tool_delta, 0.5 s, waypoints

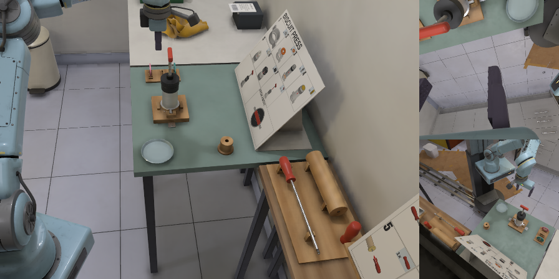R -90 567 852, 1 100 0, 11 0 -99, 72. Base. Camera 1690, 6 74 67, 100 -8 0

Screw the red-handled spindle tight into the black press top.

done
